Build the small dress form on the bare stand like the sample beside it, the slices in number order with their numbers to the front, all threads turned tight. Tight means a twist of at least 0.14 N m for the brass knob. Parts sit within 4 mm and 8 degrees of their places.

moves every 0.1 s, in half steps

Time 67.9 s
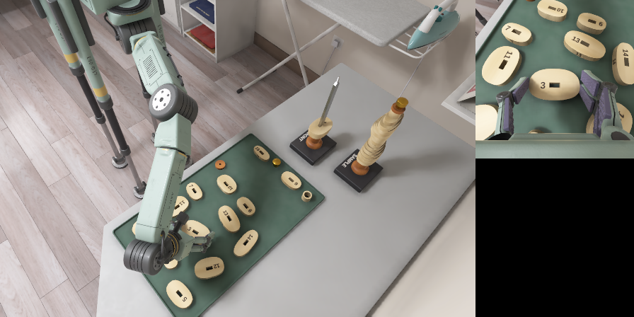C555 R476729342536576554586496449089e466654395

R502476501
R505450506500504500500
R514422518500510500500
R525410536500518500500
R540404554500526500500
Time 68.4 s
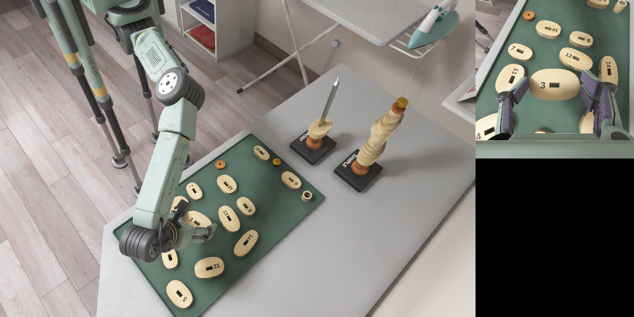C555 R479715346540576551582496443089e472642399

R551406570502534501500
R558416580502538501500
R562426588502542501500
R564436592502544501500e576438623
R566440593503546500500e586470636
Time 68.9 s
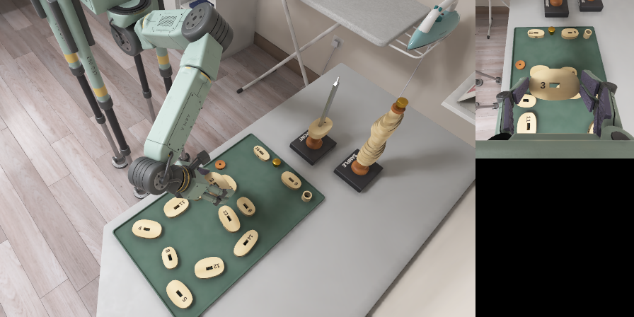C555 R493694366554577534557495418089e490617425

R573440593503550500500e591498649
R572438588503550500500e575504655
R574438585500550500500e562512665
R578436580500552500500e542508672
R580434574501554498500e531528677
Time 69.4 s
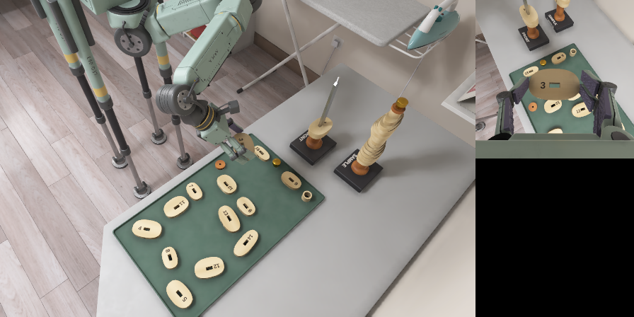C555 R512678388564577506515495401089e508618467

R582430571501556498500e515540678
R582430561501556498500e497540666
R587426557501558498500
R586428548500556500500
R590430544500556500500
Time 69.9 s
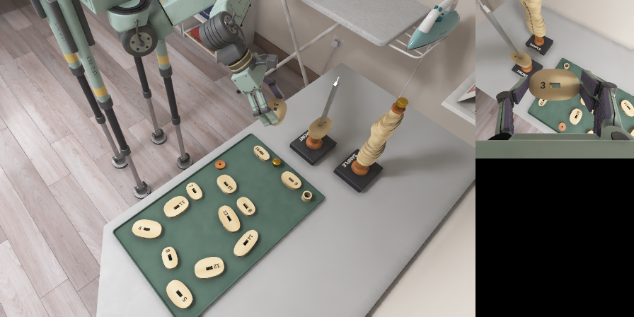C555 R533660404559577474465496407089e507628508

R594434544500554500500
R600440546500550497500e482538559
R603454549500542497500
R608464552500536497500
R602480550500526500500
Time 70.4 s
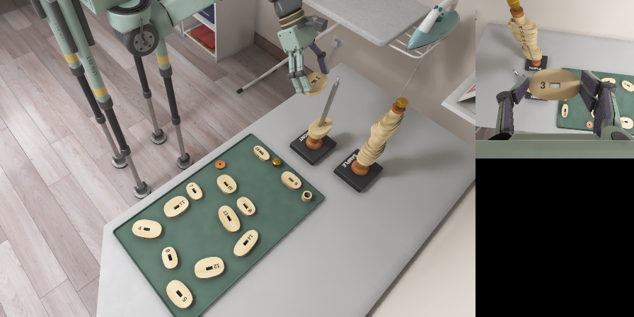C555 R558646416544576452430495429089e503639522

R592490543501516498500
R571498532
R548502523501502498500
R526504512
R512502507
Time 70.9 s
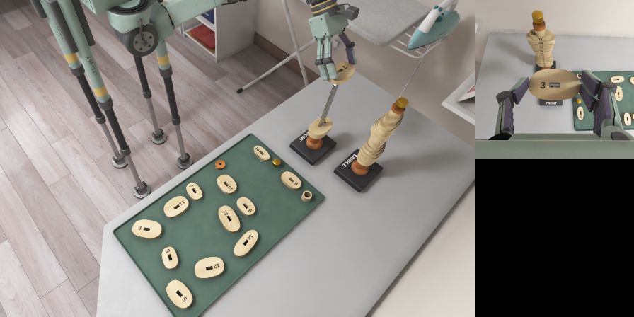C555 R575645424540577449425496434089e505642520

hold
R502500501
hold
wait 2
R498504499
R498510499
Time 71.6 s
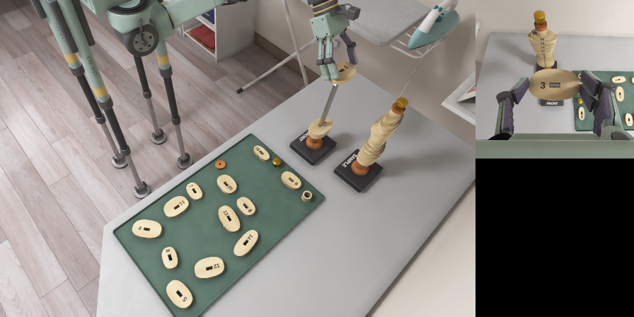C555 R576645424540577450425496434089e505642520

R500518500
R500524500
R500532500
R498536499
R500538500
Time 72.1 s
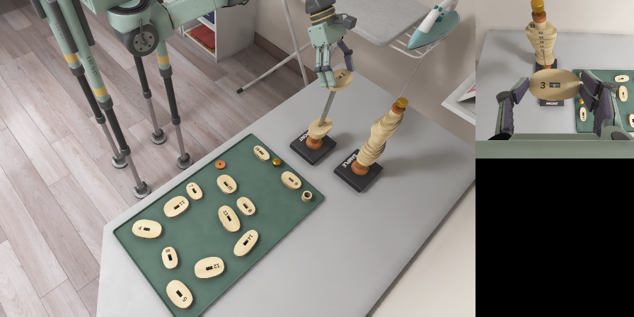C555 R576652424540577450425496434089e505646522

R500540500
R500552500
R500566500
R500582500
R500598500
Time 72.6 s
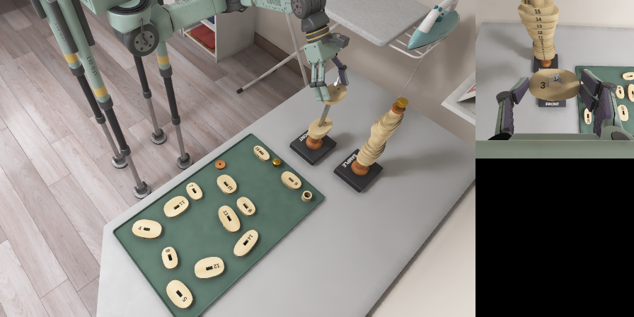C555 R576667424540576450425496434089e504654525

R500608500
R498614499
R498604499
R498588499
R498560499500502500500
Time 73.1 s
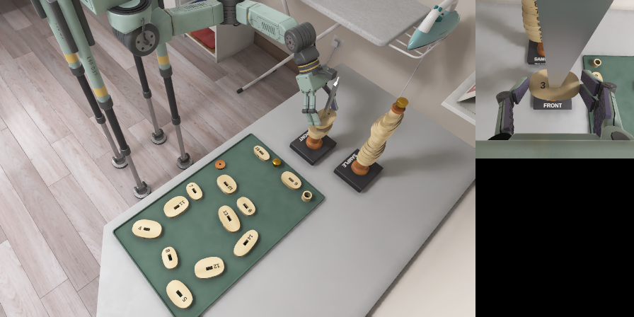C555 R576693424540576450425496434089e502669528

R498538499
R500518500
R500510500
hold
R498500499500500500513
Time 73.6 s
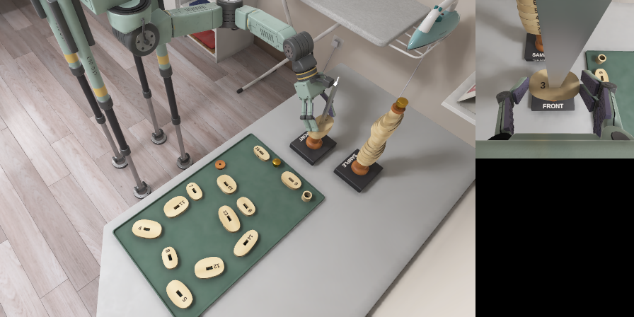C555 R576699424540576449425496434089e501672528

hold
R500500500
hold
hold
hold
hold
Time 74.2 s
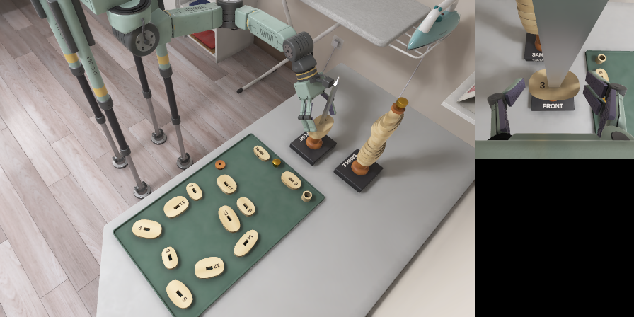C555 R575699424540576449425496434102e501672528

hold
R482494514
R461486529500504500500
R431480536500514500500
R407482526500526500500
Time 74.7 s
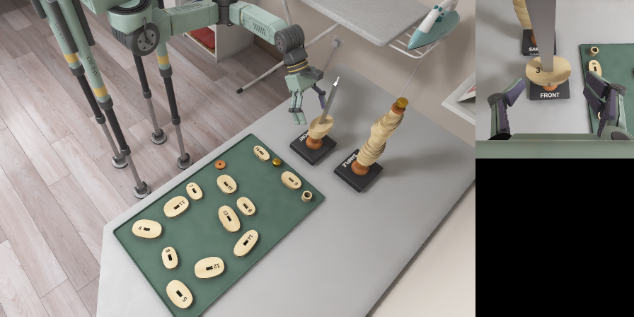C555 R565696430537576447421496439102e496672534

R386490500500538500500e461524536
R377494474499550502466e478524516
R375502447500558503500e499522494
R381506432502562501500e518518476
R388510420502562501500e532514464
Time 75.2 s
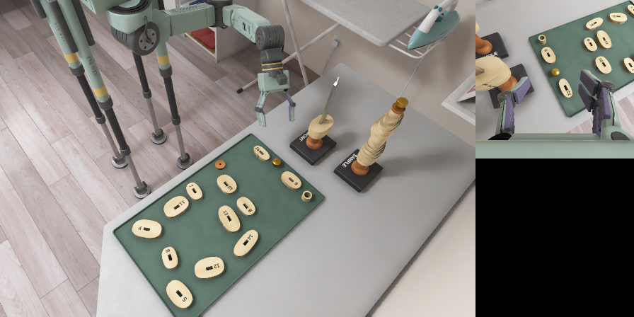C555 R536696420511576436402497480083e492677538

R390512417500564503500
R392514413500564503500
R398512415499562502500
R395512413499564502500
R394512414500562500500
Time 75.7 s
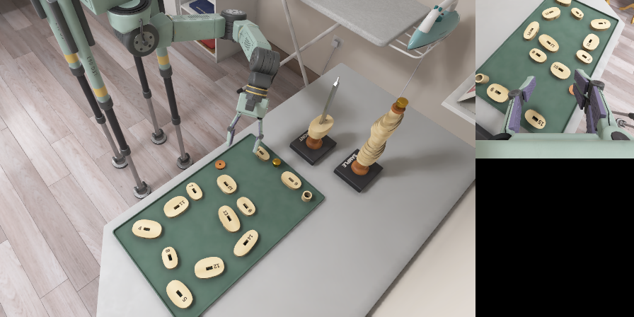C555 R508699398474576441407496536068e504679521

R396514416500562500500
R399512418500560500500
R399512418499560502500
R398512420500560500500
R397514417500562500500
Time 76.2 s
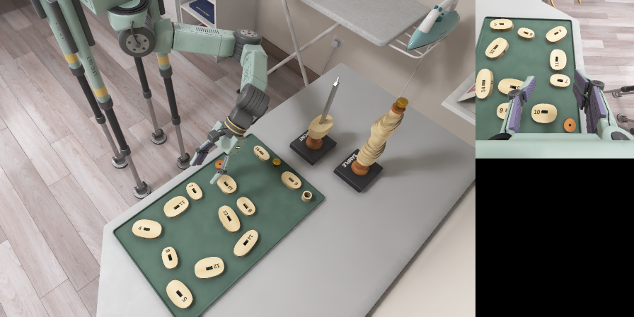C555 R482702377447577463439496579068e515679490

R399512418500560500500
R396514416500562500500
R397516417500560500500
R402522420500558500500
R404526424498556499500
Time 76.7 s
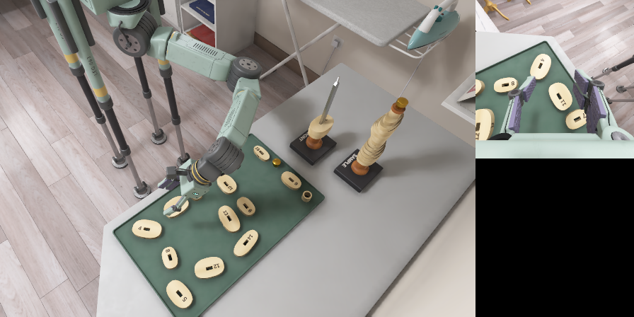C555 R456707356436576497489495599068e512677449

R414534431498550499500
R428538442498542499500
R452540460500530500500
R472536477500516500500
R488526489498506499500
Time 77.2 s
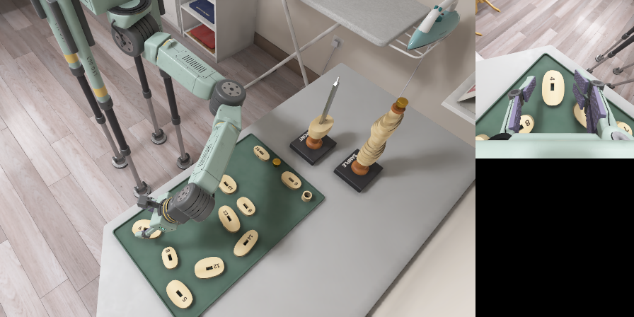C555 R442716345437576515517495598068e499677424

R495514496
R500506500
hold
hold
hold
R503514500
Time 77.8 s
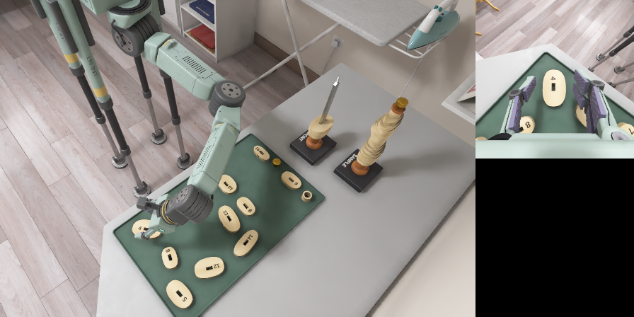C555 R442717344438577514517496598068e499678424

R504528501
R504540501500500503500
R503540500
R502534501
R500524500
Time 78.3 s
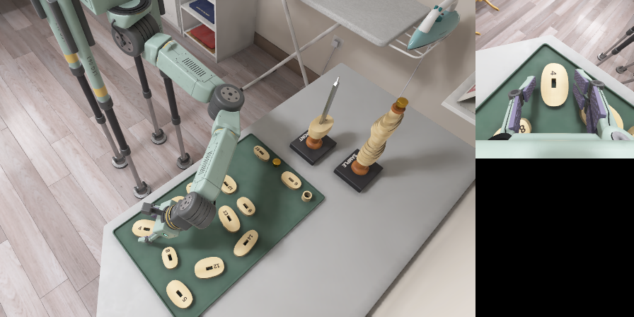C555 R443726345437576515518496598068e498682424

R500512500
R500506500
hold
hold
R500500500500500500477
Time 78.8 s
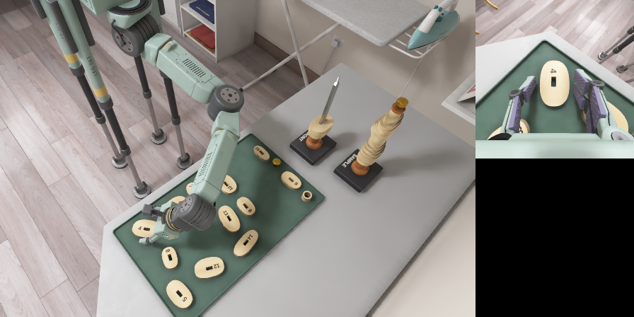C555 R443728345437576515517496598068e498683425

hold
hold
hold
hold
hold
